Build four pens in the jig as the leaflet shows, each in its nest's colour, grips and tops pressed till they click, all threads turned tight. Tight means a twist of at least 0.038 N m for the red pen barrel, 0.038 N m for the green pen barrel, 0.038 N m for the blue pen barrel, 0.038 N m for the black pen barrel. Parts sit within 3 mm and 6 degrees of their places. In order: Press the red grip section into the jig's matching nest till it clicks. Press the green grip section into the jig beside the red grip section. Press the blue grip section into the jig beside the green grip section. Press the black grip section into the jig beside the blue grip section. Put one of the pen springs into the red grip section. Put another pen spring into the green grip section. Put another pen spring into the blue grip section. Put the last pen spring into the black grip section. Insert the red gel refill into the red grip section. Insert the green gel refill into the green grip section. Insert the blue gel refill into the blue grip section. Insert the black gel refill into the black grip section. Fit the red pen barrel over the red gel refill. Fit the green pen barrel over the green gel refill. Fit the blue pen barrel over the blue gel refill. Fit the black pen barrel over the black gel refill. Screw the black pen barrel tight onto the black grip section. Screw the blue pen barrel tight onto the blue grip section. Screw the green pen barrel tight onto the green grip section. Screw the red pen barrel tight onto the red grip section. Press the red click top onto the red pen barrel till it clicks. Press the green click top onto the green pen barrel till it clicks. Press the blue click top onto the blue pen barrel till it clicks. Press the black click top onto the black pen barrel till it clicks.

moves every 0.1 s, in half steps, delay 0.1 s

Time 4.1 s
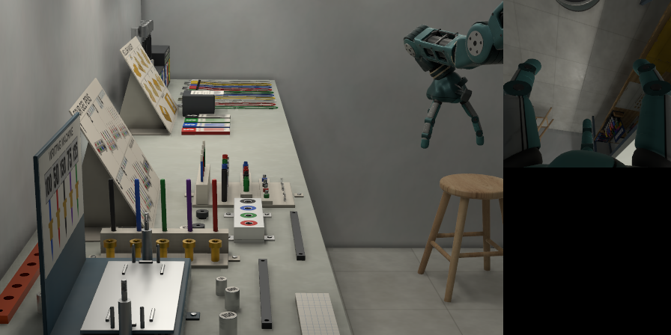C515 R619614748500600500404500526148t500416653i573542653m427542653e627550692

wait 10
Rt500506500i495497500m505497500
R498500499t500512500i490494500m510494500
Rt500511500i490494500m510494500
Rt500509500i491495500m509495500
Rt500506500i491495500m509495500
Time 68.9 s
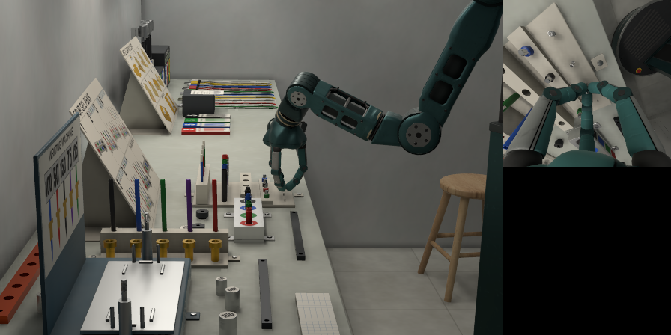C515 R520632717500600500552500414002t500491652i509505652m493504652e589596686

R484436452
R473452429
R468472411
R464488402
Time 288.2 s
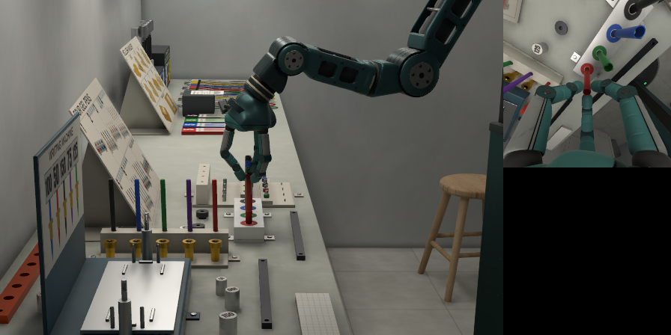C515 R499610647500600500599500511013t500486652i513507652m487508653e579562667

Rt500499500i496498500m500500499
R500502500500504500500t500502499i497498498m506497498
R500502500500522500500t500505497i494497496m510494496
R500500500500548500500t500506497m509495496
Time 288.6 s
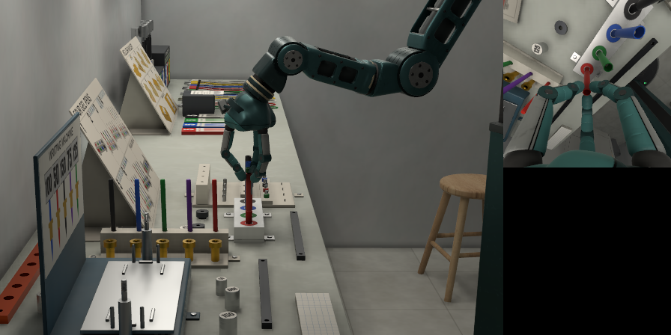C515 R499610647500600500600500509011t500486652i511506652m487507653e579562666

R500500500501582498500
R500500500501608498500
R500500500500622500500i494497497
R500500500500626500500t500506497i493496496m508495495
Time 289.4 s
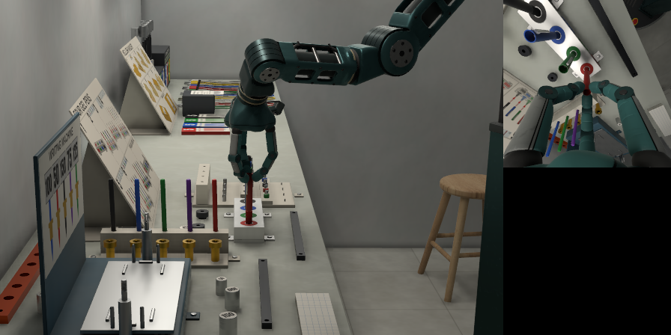C515 R499611647500600500526500403010t500487652i511506652m488507652e564549655

R502500501501574498500t500498500i501501500
R501498502501524498500t500498500i502501500m498501500
R502500501500470500500t500497500i502501500m498501500
R502502499498420499500t500497500i503502500m497502500
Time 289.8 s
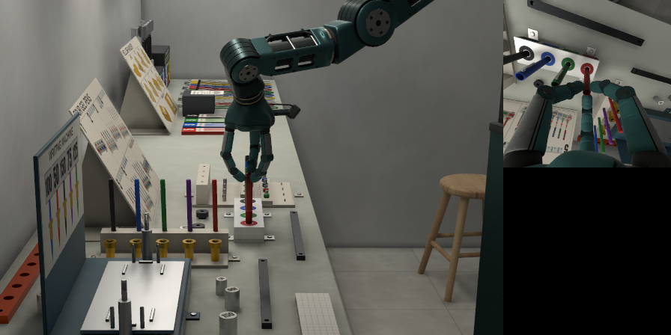C515 R499610647500600500481500402015t500485652i513507652m486508653e557540653

R502500499500390500500
R501498502500376500500t500498500i503501500
R501500502500374500500
R501500502499374502500
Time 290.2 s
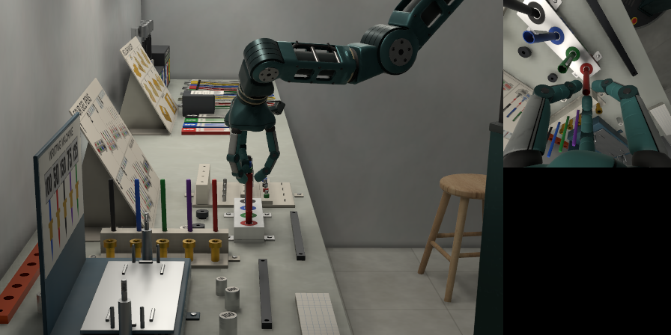C515 R499610646501600500555499416021t500481652i516509652m483510653e571555658

R501502502499378502500
R501500502499378502500
R499498502499390502500t500503500i498499500m504498499
R498498501499428502500t500505500i497498500m505497499
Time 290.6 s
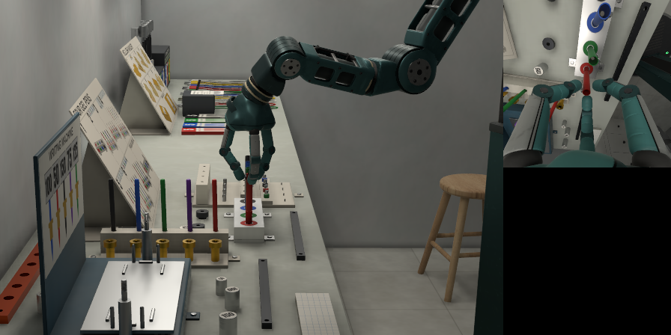C515 R499610647500600500599499488022t500481652i516509652m483510653e579562666

hold
R500502500500516500500t500499500i496498500m504498500
R502502499500550500500i496498500m504498500
R502500499501586498500i496498500m504498500
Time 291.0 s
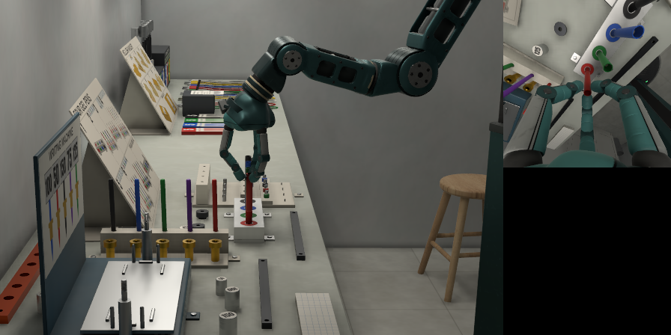C515 R499610647500600500600500504014t500484653i513508652m487507652e579562666

R502500501501612498500i498499500m499500500
R500500500502622501500t500504499i497498498m503498498
R498500499502624501500t500508497i493496496m508495495
R496500499500626500500t500508497i492495495m510494495
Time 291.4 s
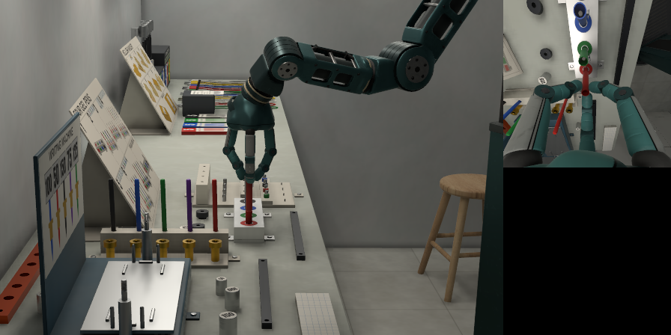C515 R500611647500600500571500430010t500484652i510506652m489506652e571555658

R496498501500622500500t500504498i495497497m506497497
R498498501502610501500t500501500i499500500m501499500
R499498502500598500500t500498500i501501500m498501500
R499498504500570500500t500497500i502501500m498501500
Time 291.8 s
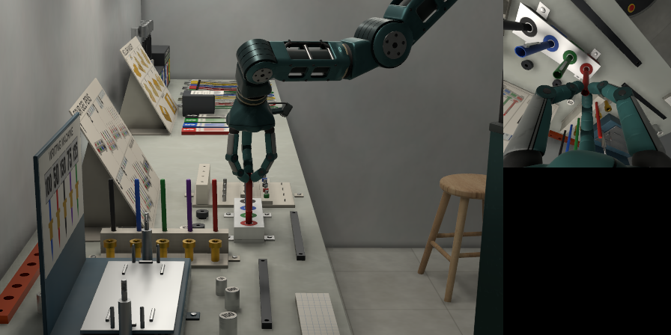C515 R499611646499600500496500400009t500484652i509505652m490506652e558541653

R499498504501518498500t500497500i502501500m497501500
R500500500499462498500t500497500i502501500m498501500
R502500499498414499500i502501500m498501500
R504500499500388500500t500500501
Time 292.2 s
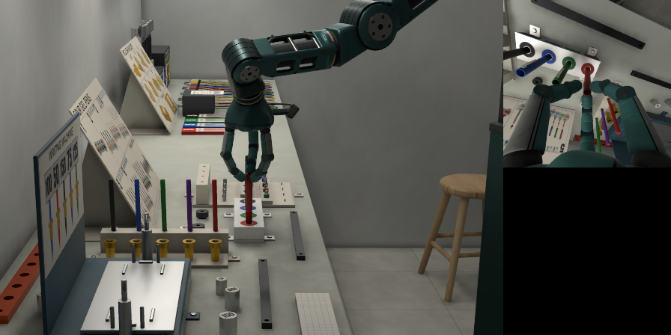C515 R499610647500600500487500401016t500481652i513507652m487507652e557540653

R504500501500378500500t500501500
R502500501500374500500i503502500m497501500
R499500502499376502500t500500499
R499500502499376502500t500499500
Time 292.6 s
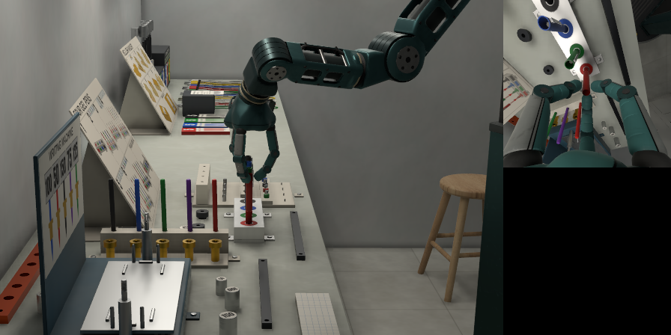C515 R499610647501600500565499424018t500481652i514508652m485508652e571555658

R501500502500378500500
R499500502499392502500t500503500i497499500m503498500
R498500501499434502500t500504500m504498500
R500500500499470502500t500504500i497498500m504498500
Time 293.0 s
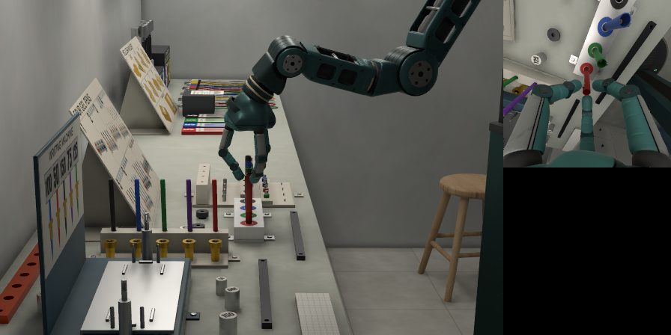C515 R499610647500600500600500505019t500482652i515509652m485509652e579562666

R500500500500492500500t500504500i497498500m504498500
Rt500504500i497498500m504498500
Rt500500501i496498500m504498500
Rt500501499i499499499m502499499
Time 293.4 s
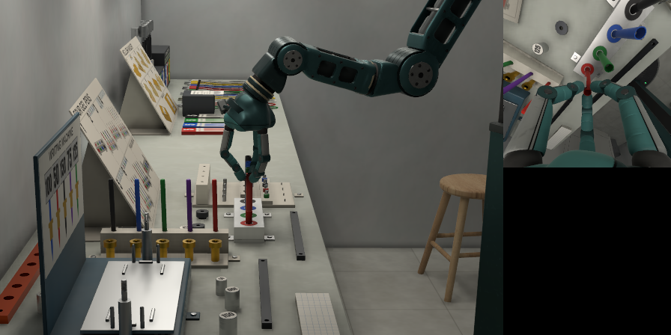C515 R499610647500600500599500511012t500486652i513507652m488507653e579562667

Rt500505498i495497497m505497497
Rt500509496i491495495m509495494
Rt500508496
hold
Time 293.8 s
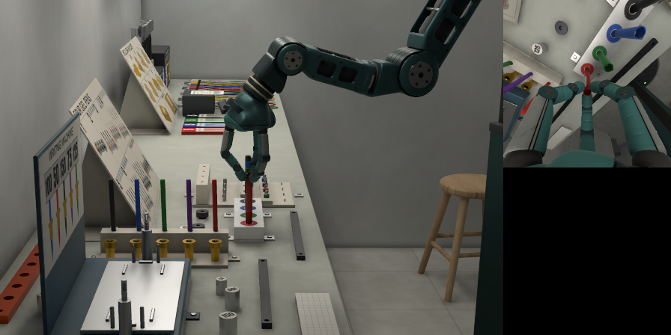C515 R499610647500600500599500511009t500487652i512507652m490506652e579562667

R501500502t500505497i493495496
Rt500503498i495497497m505497497
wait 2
R500500500500516500500
R500500500500540500500
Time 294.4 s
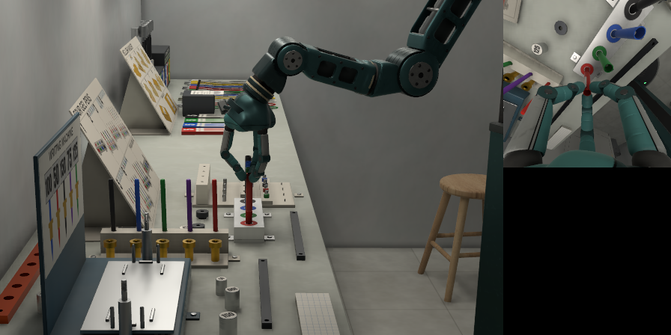C515 R499611647500600500599500510009t500487652i511507652m490506652e579562667

R502500501500572500500
R502500501501602498500
R500500500501620498500t500505498i494496497m506496497
R500500500500624500500t500506498m507496496
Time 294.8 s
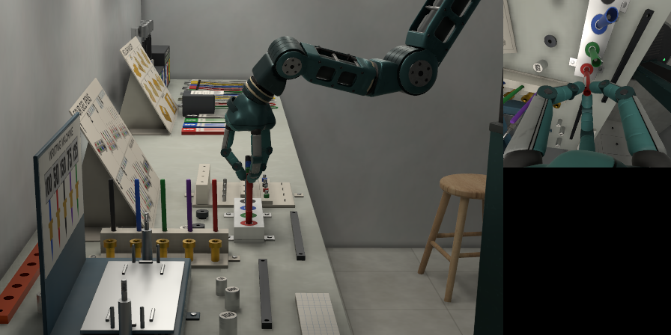C515 R499611647501600500589499454009t500487652i511506651m490506652e575558661

R500500500502624501500t500507497i492495496m508495495
R500500500502624501500t500505498i493496497m508495496
R500500500500616500500t500502499i497498499m503498499
R500500500500602500500t500499500i501500500m499500500
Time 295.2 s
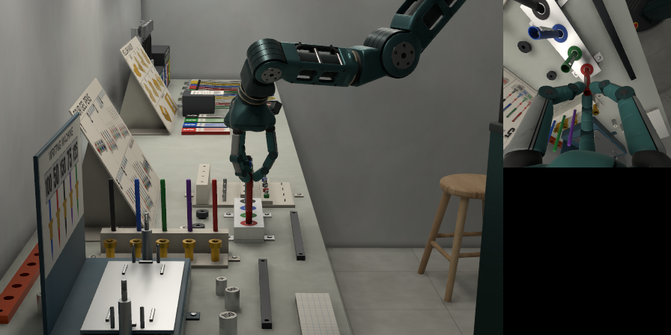C515 R499611647500600500532500405008t500487652i511506652m490506652e565550656

R502500501501586498500t500499500
R501500502501540498500t500498500i502501500m498501500
R501500502500484500500t500498500m498501500
R502500501500430500500t500497500i503502500m497502500
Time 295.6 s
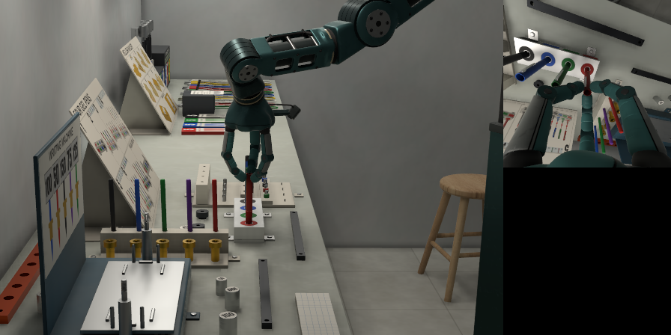C515 R499611647500600500478500402013t500485652i513508652m488507652e556539653

R502500499500396500500m498501500
R502500501500380500500t500498500m497502500
R501500502499376502500t500498500
R501500502499374502500
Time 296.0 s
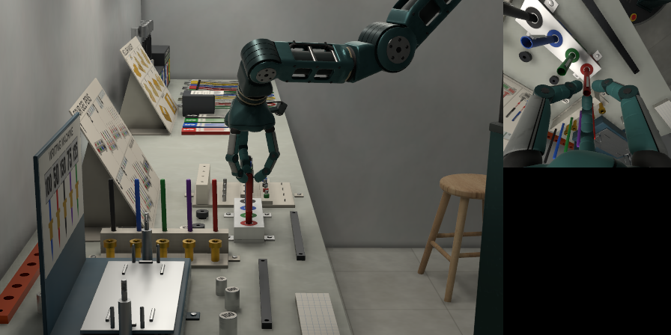C515 R499611647501600500548499413019t500482652i516509652m485509652e570554658

R501500502500374500500i501501500
R499500502500378500500
R499500502499382502500i499500500m501500500
R499500502499416502500t500504500i497498500m503498500
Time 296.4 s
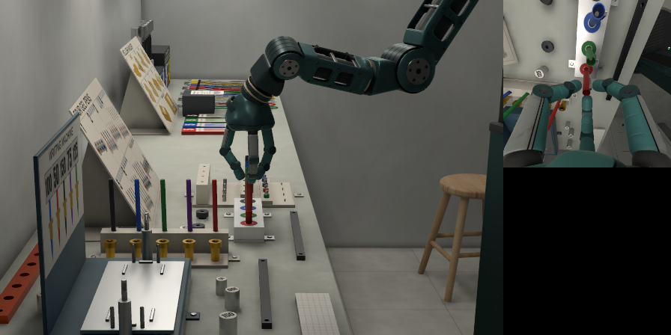C515 R499611647501600500598499482021t500481652i517510652m484509652e578562665

R499500502499458502500
R500500500499506502500i496498500m504498500
R501500498500540500500t500504500i496498500m504498500
R502500499501576498500i496498500m504498500
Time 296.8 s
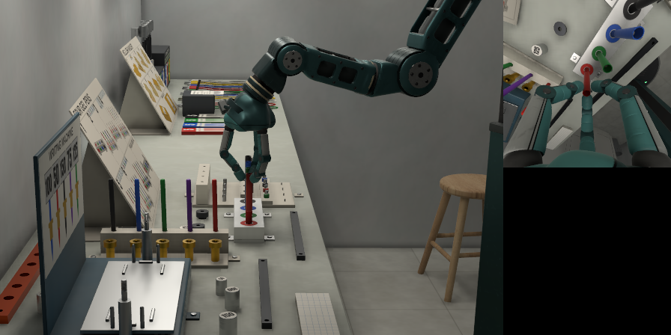C515 R499611647500600500600500502014t500485652i513508652m487507652e579562666

R500500500501604498500t500499500i499499500m501500500
R500502500500622500500t500502498i495497497m505497497
R499500498502626501500t500506497i491495495m509495495
R498500499502626501500t500507497i491495495m509495495
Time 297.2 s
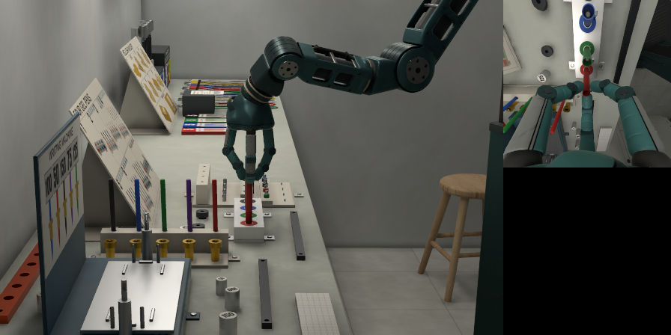C515 R499611647500600499575499434011t500486652i512507652m488507652e572556659

R498500499500624500500t500505498i493496496m508496496
R498498501500614500500t500501499i497499498m503498498
R499498502501600498500t500498500i501501500m499500500
R499498502501582498500t500498500i502501500m499501500
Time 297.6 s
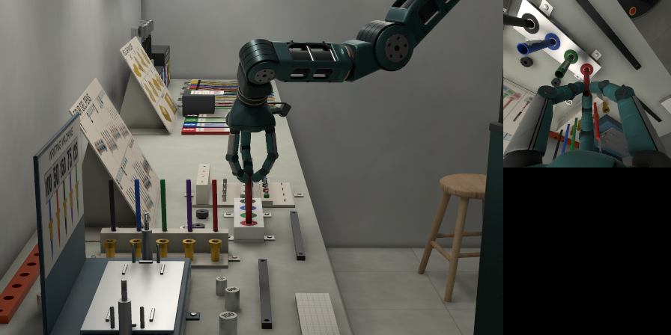C515 R499611647500600500501500400010t500487651i511507652m488507652e558542654

R499498502500534500500t500497500i502501500m498501500
R500500500500480500500t500497500i502501500m498501500
R502502499500426500500i502501500m498501500
R502500499500394500500m498501500
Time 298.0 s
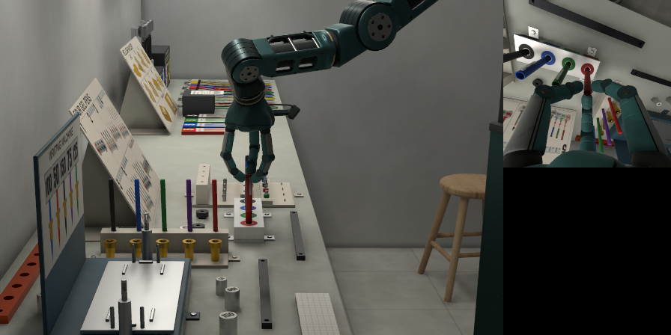C515 R499611647500600500483500401016t500484651i514508652m486508652e556539653

R504500501500378500500t500499501i502501500m498501500
R501500502499374502500t500499501m498501500
R501500502499374502500t500499501
R501500502501376502500t500499500
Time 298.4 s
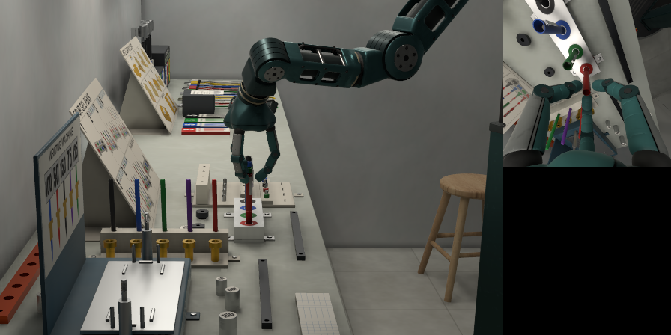C515 R499611647500600499569499427021t500482652i516509652m484509652e573557660

R499500502502378501500t500499500
R499500502500386500500t500502500i499499500m502499500
R498500501499420502500t500505500i496498500m504498500
R499500502499460502500
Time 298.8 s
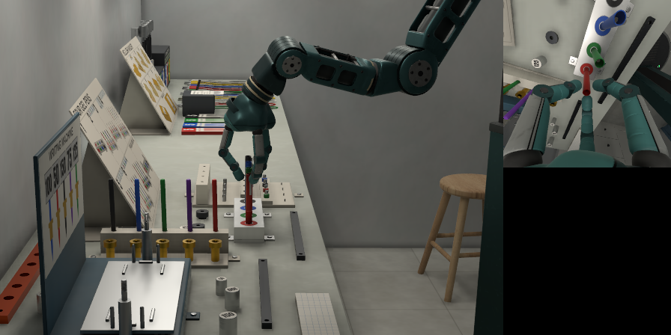C515 R499610647500600500600500501020t500482652i516509652m484509652e579562666

Rt500505500i496498500m504498500
Rt500505500i496498500m499500500
R502502501500500500500t500503500i496498500
Rt500501500i499500500m503498499
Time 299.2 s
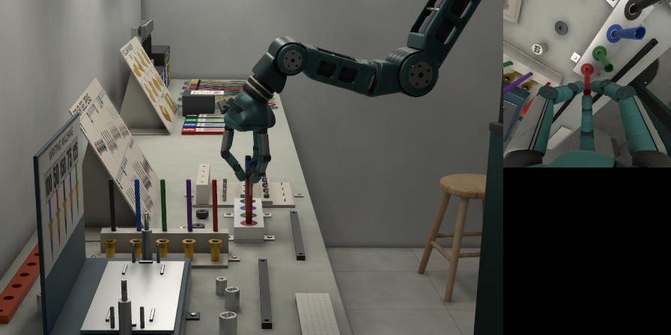C515 R499610647500600500599500511013t500487653i512507653m485509653e579562667

R502502501500502500500t500504497i496498497m508495496
R500500500500520500500t500506497i494497496m510494496
R500500500501546498500
R500500500501580498500m508495496
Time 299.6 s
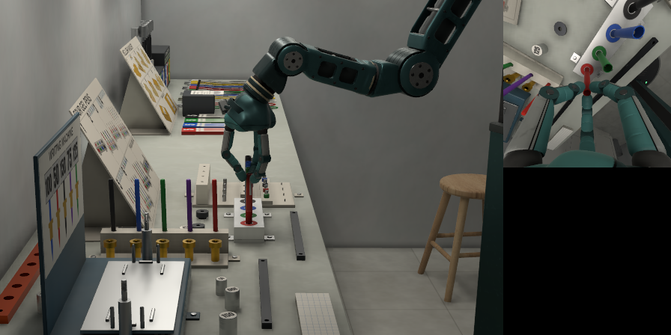C515 R499611647500600500600500502011t500487652i511506652m487508653e579562666

R500500500500606500500
R500500500500620500500t500506497
R500500500500626500500t500507497i494497497m509494496
R500500500500626500500t500508496i493496496m510494495
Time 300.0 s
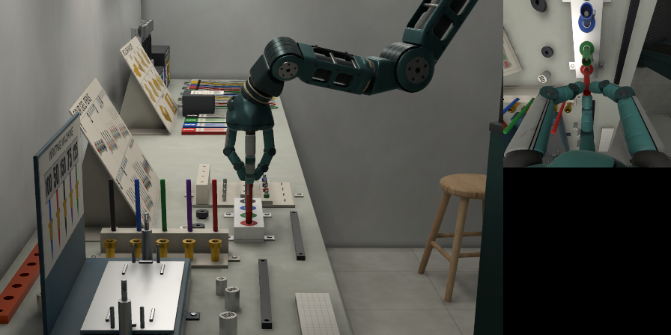C515 R499611647500600499581499442011t500487653i511506652m487508653e575558661

R498500499502624501500t500506497i494497497m509495496
R500500500502612499500t500502499i498499499m503498498
R500498500501596498500t500499500i501500500m499500500
R499500502500578500500t500499500i501501500m499501500
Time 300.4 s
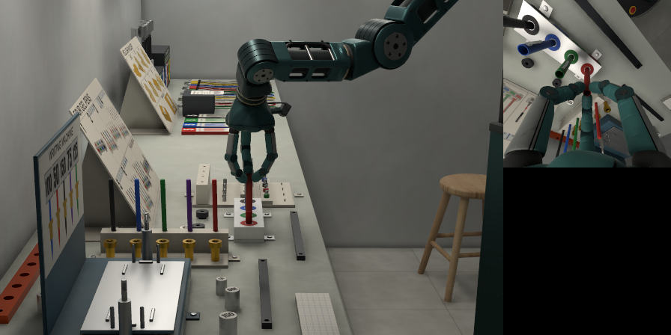C515 R499611647500600500500500400011t500487653i511506652m486508653e558541653

R499500502500532500500t500498500i502501500m499501500
R502500501500478500500t500497500i502501500m498501500
R502500499500426500500t500496500i503502500m497502500
R502500499500394500500m498501500
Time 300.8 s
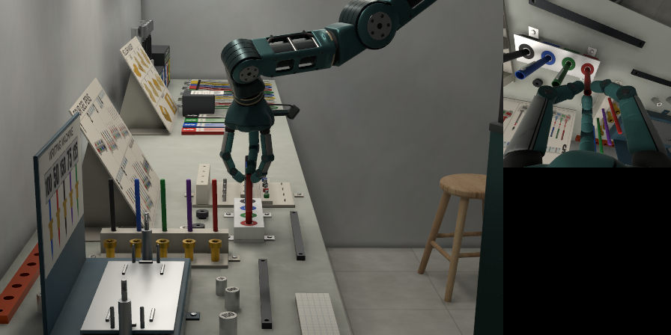C515 R499611647500600500490500401017t500484653i514508652m484509653e559543654

R502500501500378500500t500497500
R501500502500376500500
R501500502500376500500
R501500502499376502500
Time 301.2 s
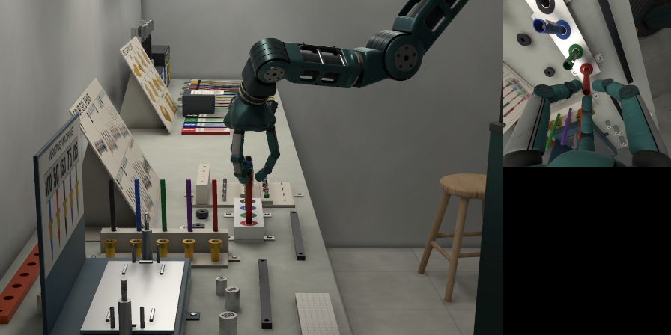C515 R499611646501600499560499420022t500481653i516509652m483510653e570554658

R501500502499376502500
R499500502499384502500t500503500i499499501m503498500
R498500501499420502500t500505500i496498501m505497500
R499500502499464502500t500505500i496498500m506497499
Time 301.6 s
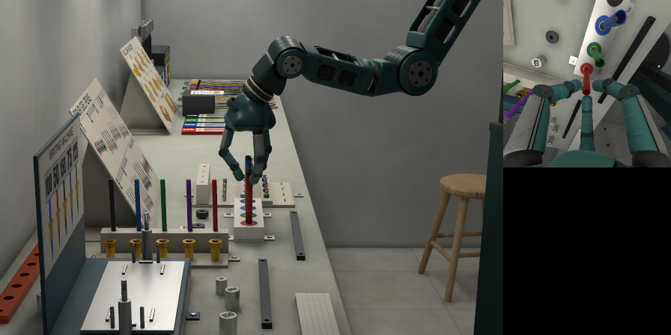C515 R499610647500600500600500502020t500482653i516509653m484509653e579562666

R500500500500508500500t500501499i495497499m506497499
R502502501501542498500t500499499i495497499m505497499
R502500501501580498500i495497500m501500500
R502500501500608500500t500504499i497498498m503498498
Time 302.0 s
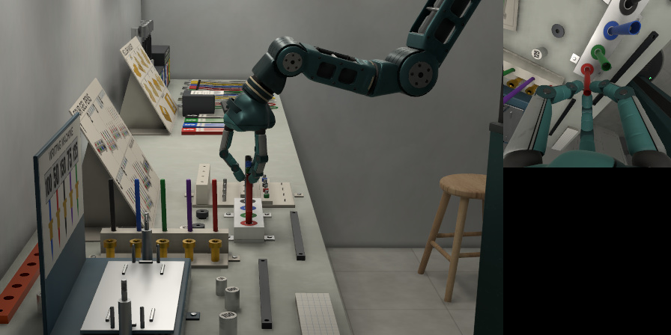C515 R499611647500600500600500496012t500483652i512507653m489507653e579562666

R501502498502620501500t500508498i494496496m507496496
R499500498502624501500t500510496i492495494m510494494
R499500498500626500500m510494494
R498500499500624500500t500507497i494496496m508495495
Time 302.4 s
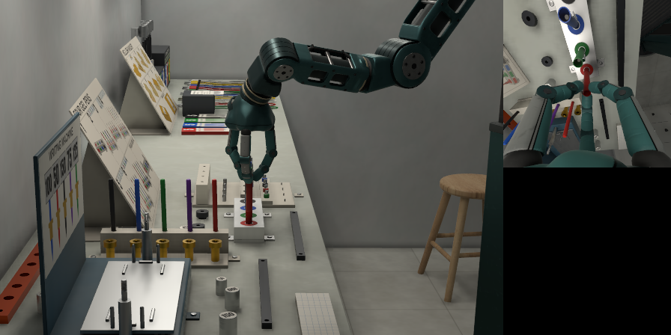C515 R499611647500600500566500425010t500485652i510506652m489507652e572556659

R500498500500612500500t500502499i498499499m503498499
R500498500500596500500t500499500i500500501m499500500
R498498499500580500500t500498500i501501500m499501500
R499498502501534498500t500498500i501501500m498501500
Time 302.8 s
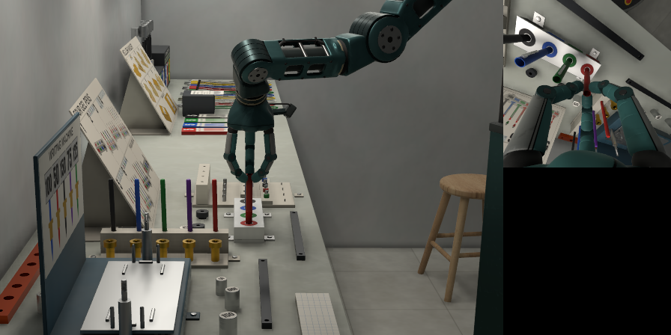C515 R499611647499600500485500401013t500484653i511507653m488507653e555538653

R500500500501478498500t500498500i502501499m498501500
R501502498500426500500t500497500i503501499m497502500
R502500499498392501500t500499500
R503500503500378500500i503502500m497502500
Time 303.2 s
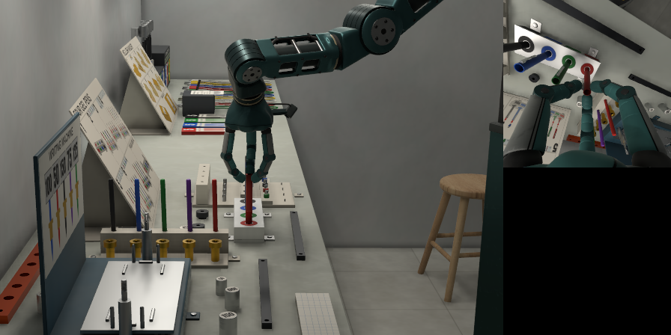C515 R499611646500600500509500400018t500481653i514508652m485508652e563547655

R503500503502376501500m498501500
R502500501500376500500
R501500502500376500500
R499500502499378502500
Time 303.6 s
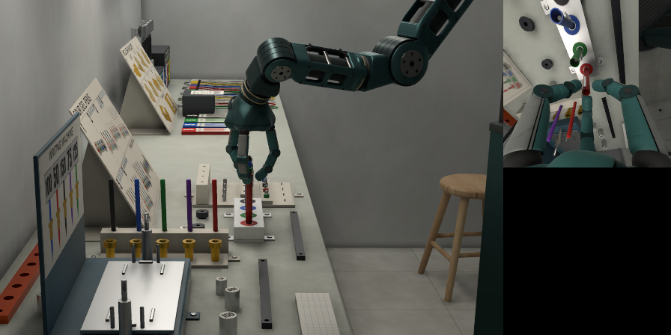C515 R499610647501600500583499444022t500481652i516509652m483510653e576559662

R499500502499384502500t500502500i499499501m502499500
R499500502499420502500t500505500i497498501m504497500
R499500502499460502500t500505500i496498500
Rt500505500i495497500m505497500
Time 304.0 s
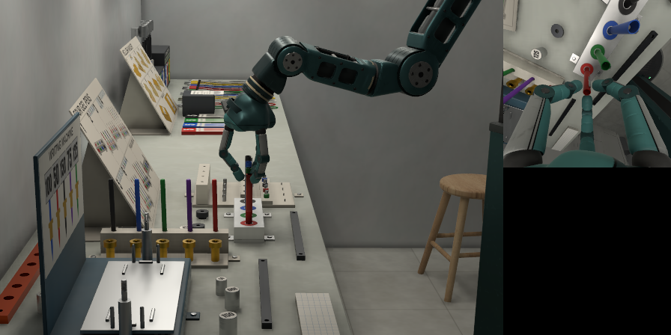C515 R499610647500600500600500509017t500484653i515509653m485508653e579562667

Rt500505500i495497500m505497500
Rt500500499i499500500m505497500
Rt500503498i495497497m503498498
Rt500506496i491495494m507496495
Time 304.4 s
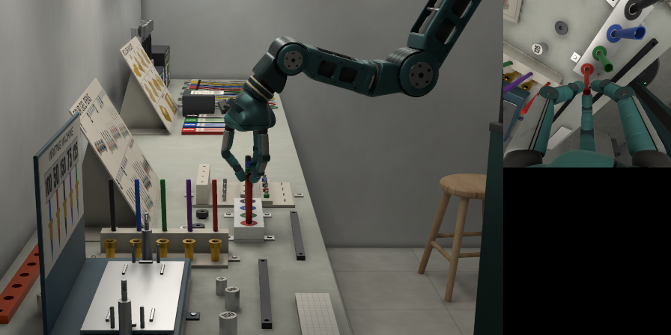C515 R499610647500600500599500511012t500486653i514508654m489506654e579562667

R500502500500512500500t500509496i488493493m509495494
R500500500500528500500i489494494
R500500500501564498500i491494495
R500500500501598498500i492495496
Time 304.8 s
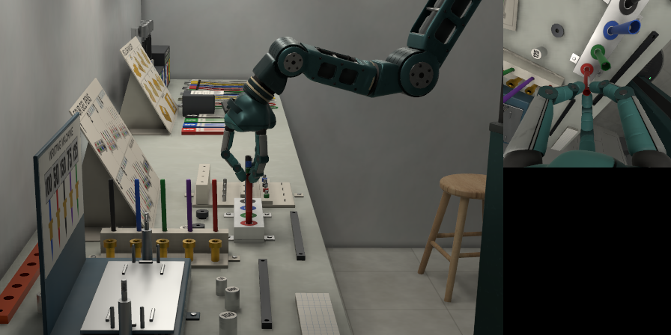C515 R499611647500600500600500497008t500487652i511506652m490506652e579562666

R500500500500616500500t500509496i492495496m509495495
R500500500502620501500t500510496i491494495m510494494
R498500499502622501500t500511495i489493494m511493493
R498498499500622500500i489492493m512492492
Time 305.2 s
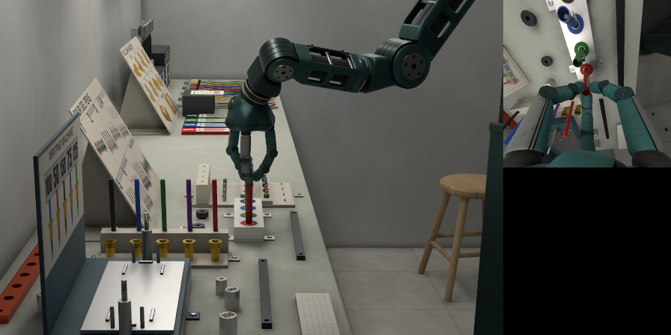C515 R499611647500600500566500425008t500487652i511506652m490506652e573557660

R500498500500622500500i489492493
R500498500500618500500t500511494i489492493m511492493
R499498502500592500500i489493494m511492493
R499498502500560500500t500508496i494495496m507494495
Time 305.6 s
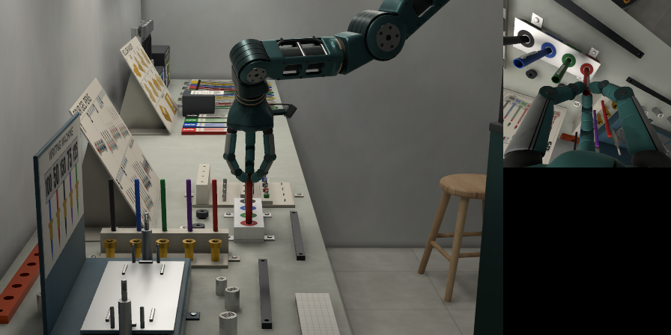C515 R499611647499600500483500402007t500488652i510506652m490506652e556539653

R501498502501530498500i494495496m507494495
Rt500509496i492494495m509493495
R500498500500502500500t500510495i490493494m510492493
Rt500511495i489492494m512491493
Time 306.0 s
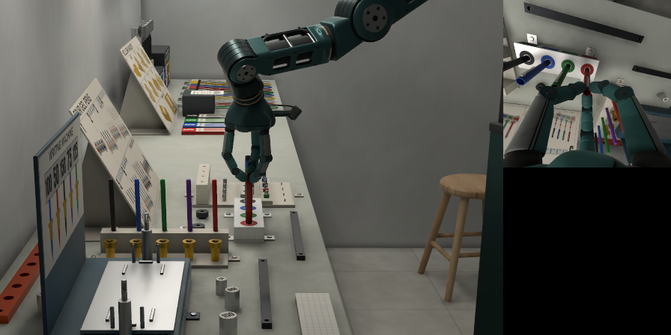C515 R499611647500600500470500405008t500488652i511506652m490506652e553534653

Ri489492494m512491493
Ri489492494m511491493
Ri489492493m511491492
Rt500511494i489492493m511491492
R502496501i490492493m511491493
Ri490492493m511491493
Ri490492493m511491493
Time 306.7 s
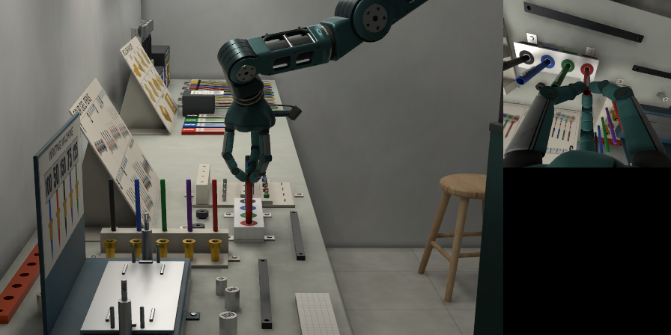C515 R499611647500600500470500405007t500488652i510506652m490506652e553535653

Ri490492493m511491492
Ri490492493m511490492
Rt500506497i494495497m506495496
Rt500501500i499500500m501499500
R499498502500490500500t500499500i501500500m499500500
R499498502500468500500t500499500i501501500m499501500
R502500501500438500500t500498499i501501499m498501499
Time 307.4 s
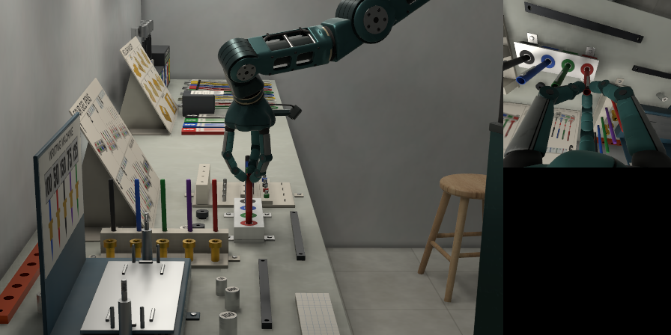C515 R499610647500600500472500404010t500487653i512507653m489507653e553535653

R502500499500406500500t500497499i502501499
R502500501500384500500t500495500i504502499m496502500
R501500502500376500500t500496500i504502500
R501500502499376502500i504502500
